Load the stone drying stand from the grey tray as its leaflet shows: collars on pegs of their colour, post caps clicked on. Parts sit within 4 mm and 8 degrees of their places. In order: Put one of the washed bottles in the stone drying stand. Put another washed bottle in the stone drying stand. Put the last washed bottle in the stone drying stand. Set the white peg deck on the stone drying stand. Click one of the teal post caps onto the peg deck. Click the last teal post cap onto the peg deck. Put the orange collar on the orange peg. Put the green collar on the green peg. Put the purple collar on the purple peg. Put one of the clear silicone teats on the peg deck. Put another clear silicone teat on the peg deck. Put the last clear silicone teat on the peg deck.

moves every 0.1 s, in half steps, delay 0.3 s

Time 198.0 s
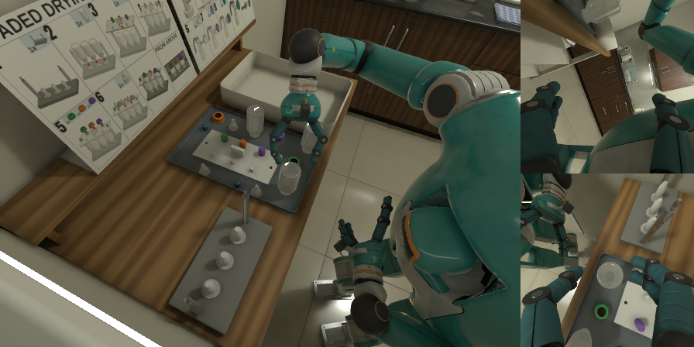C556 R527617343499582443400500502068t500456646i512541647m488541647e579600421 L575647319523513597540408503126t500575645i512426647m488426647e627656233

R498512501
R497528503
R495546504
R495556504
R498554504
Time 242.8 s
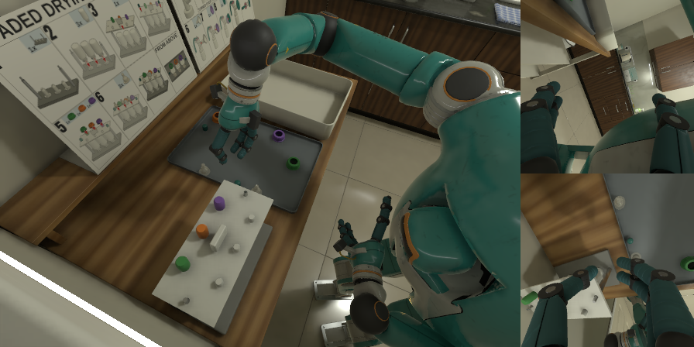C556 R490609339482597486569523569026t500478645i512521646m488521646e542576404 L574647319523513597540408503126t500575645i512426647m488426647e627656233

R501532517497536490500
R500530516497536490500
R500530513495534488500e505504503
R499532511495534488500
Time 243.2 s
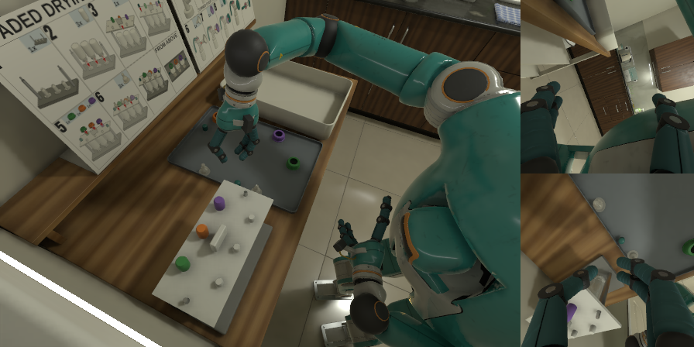C556 R490616343487598488586517548026t500478645i512521646m488521646e543578405 L574647319523513597540408503126t500575645i512426647m488426647e627656233

R499532511498534488500
R499536508498534488500
R500534506497536490500
R501534504497534490500
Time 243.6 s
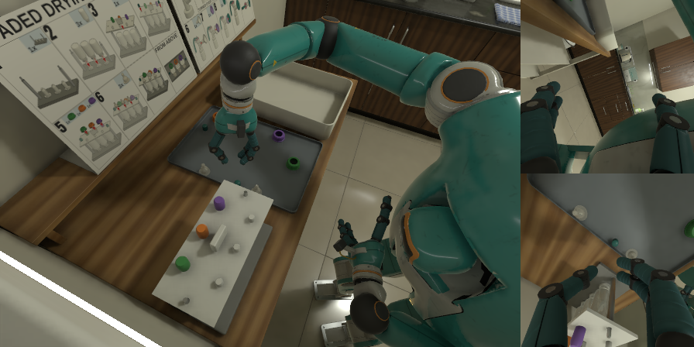C556 R490622346492599488597510524026t500478645i512521646m488521646e545579406 L574646320523513597540408503126t500575645i512426647m488426647e627656233

R501542504497528490500
R500550503498518494500
R498544501500510497500
R500530500
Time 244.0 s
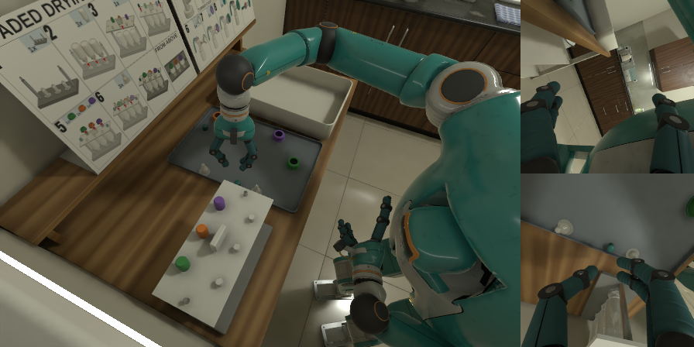C556 R490630347497599487600502498026t500478645i512521646m488521646e545583406 L574647320523513597540408503126t500575645i512426647m488426647e627656233

R500514500500500500500
hold
R500500500
hold
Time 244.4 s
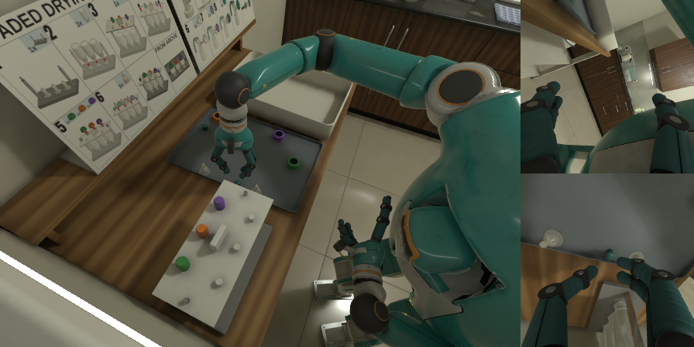C556 R490638348500599487599499489026t500478645i512521646m488521646e545587406 L574647320523513597540408503126t500575645i512426647m488426647e627656233

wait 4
R502512496498500501500
R503526495497500500500
R503538495
R500540497
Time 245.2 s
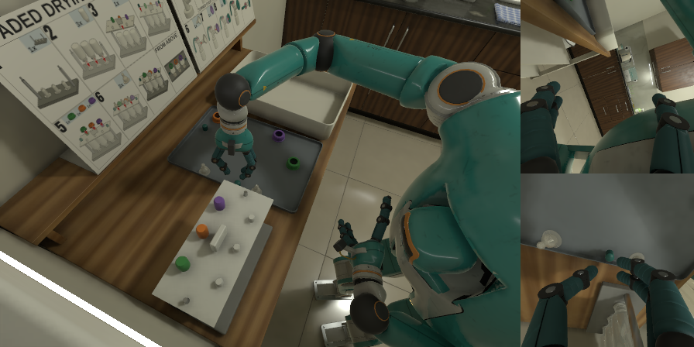C556 R490639348499599487599499489026t500478645i512521646m488521646e545587406 L574647320523513597540408503126t500575645i512426647m488426647e627656233

R502532499t500503499i500498499m500498499
R500520500t500502500i500498500m500498500
R500510500t500502500i500498500
Rt500504499i500496499m500497499
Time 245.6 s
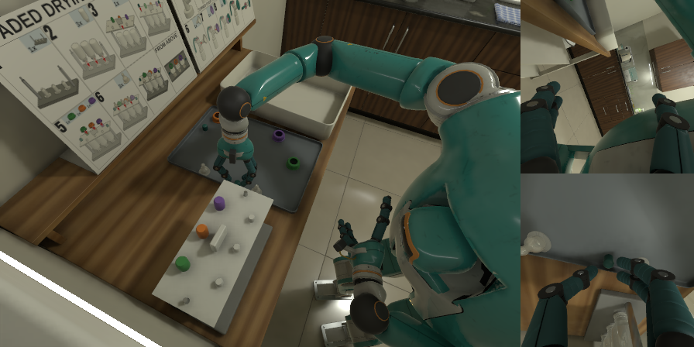C556 R491647347500599486599498489026t500478645i512521646m488521646e546590405 L574647320523513597540408503126t500575645i512426647m488426647e627656233

Rt500500501i500499500m500500501
R500500500t500503500i500498500m500498500
Rt500503501i500497501m500497501
Rt500504500m500496500
Rt500504500i500496500m500496500
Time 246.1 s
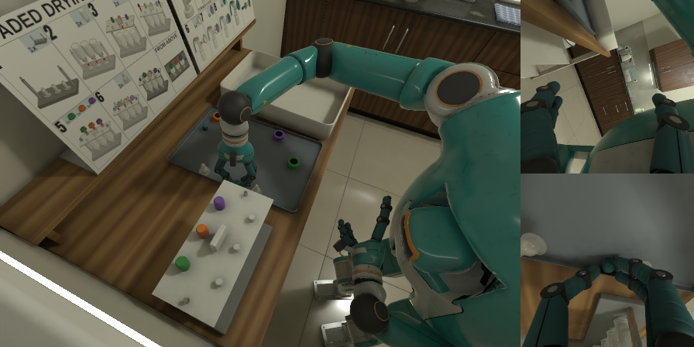C556 R491649347500599486599499489020t500481645i512518646m488519646e546592405 L574647320523513597540408503126t500575645i512426647m488426647e627656233

Rt500504500i500495500m500495500
Rt500504500i500495500m500495500
Rt500499500i500501500m500495500
Rt500501499i500498499m500499499
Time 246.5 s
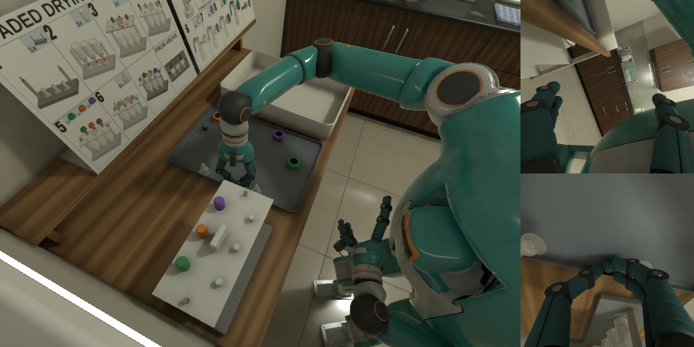C556 R491649347500599486599499489012t500485645i512515647m488515646e546592405 L574647320523513597540408503126t500575645i512426647m488426647e627656233

Rt500505498i500496498m500498499
Rt500507498i500495499
Rt500506498
Rm500497499
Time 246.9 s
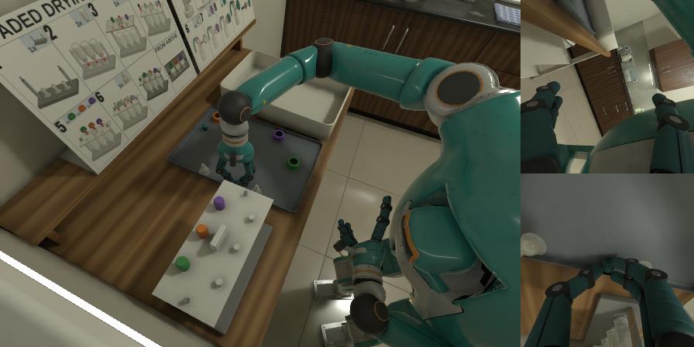C556 R491649347500599486599499489010t500485645i512514647m488512647e546592405 L574647320523513597540408503126t500575645i512426647m488426647e627656233

Rt500504499
Ri500495498
hold
hold
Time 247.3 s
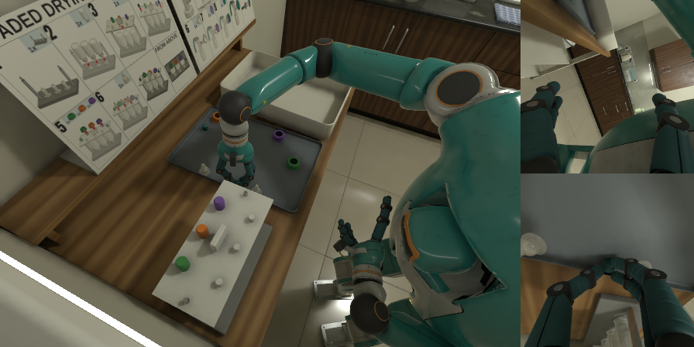C556 R491649347500599486599499489009t500487645i512514647m488512647e546592405 L574647320523513597540408503126t500575645i512426647m488426647e627656233

R500498500
R500494500
R500484500
R496468498t500505498
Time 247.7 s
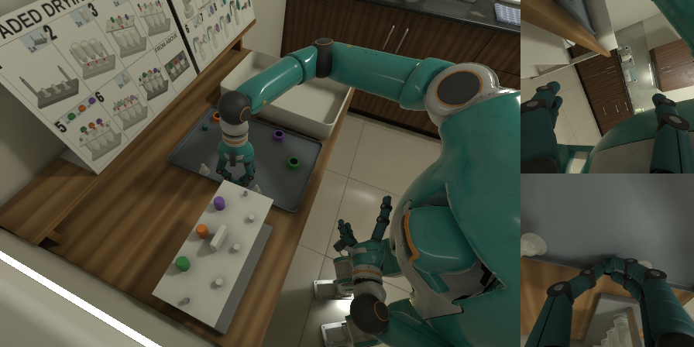C556 R491649347500599486599499489009t500486646i512513647m488512647e546592405 L574647320523513597540408503126t500575645i512426647m488426647e627656233

R483440496
R470418489500502500500
R459410477
R454412463499502498500t500506498
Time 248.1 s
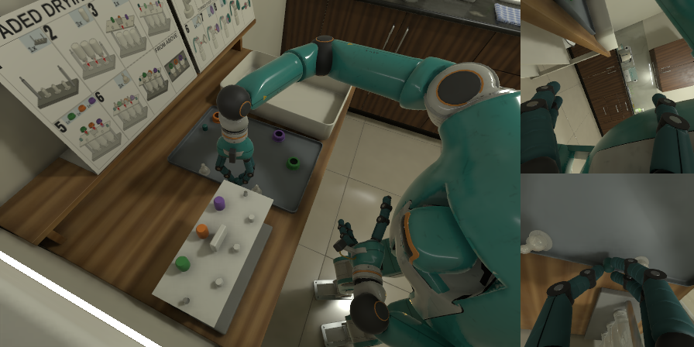C556 R490644346500599486599499489009t500487646i512513647m488512647e546590405 L574647320523513597540408503126t500575645i512426647m488426647e627656233

R449418451
R448426441500504500500m500496498
R451434432502504499500i500495498
R454438424
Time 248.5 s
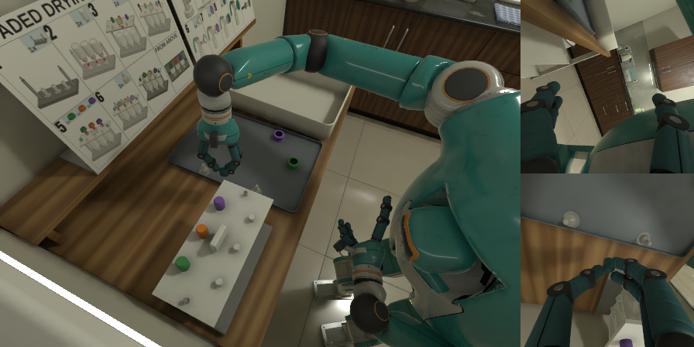C556 R481625341500599484599498488008t500487645i512513647m488512647e538584399 L574647320523513597540408503126t500575645i512426647m488426647e627656233

R459446414500502500500
R464452410t500504498m500498499
R470458405500504500500
R478464401
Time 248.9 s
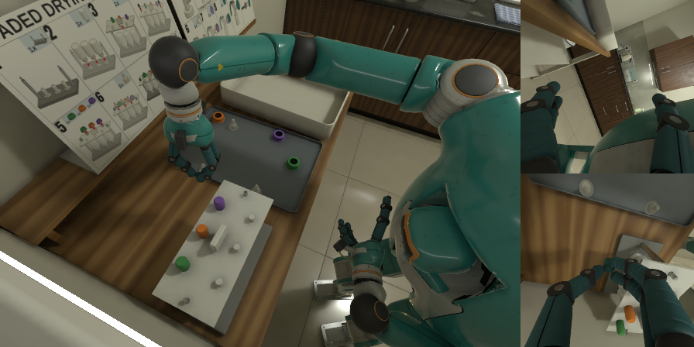C556 R471611325501599485599497486008t500487646i512513647m488512646e526577382 L574647320523513597540408503126t500575645i512426647m488426647e627656233

R485472395i500496498
R492478394500502500500
R502484394498504501500
R511488394498504501500
